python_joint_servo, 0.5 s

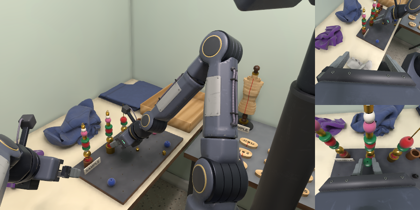R joints 51 21 26 128 5 -19 139, 474 -360 866, 73 -6 -68, -8 -100 0, 26. L joints -6 21 23 104 8 39 -56, 441 -32 1028, 18 -63 -76, -96 -27 0, 110. Torso joints 458. Camera 35 284 1489, 33 -80 -51, -91 -40 3
right.servo_j([0.886, 0.368, 0.452, 2.226, 0.088, -0.325, 2.434])
right.gripper.move(0.026)
left.servo_j([-0.099, 0.362, 0.396, 1.821, 0.141, 0.674, -0.975])
left.gripper.move(0.110)
torso.move(0.458)

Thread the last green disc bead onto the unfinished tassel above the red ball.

right.servo_j([1.639, 0.332, 1.155, 2.066, -0.180, 0.187, 2.417])
right.gripper.move(0.021)
left.servo_j([-0.099, 0.362, 0.396, 1.820, 0.140, 0.675, -0.974])
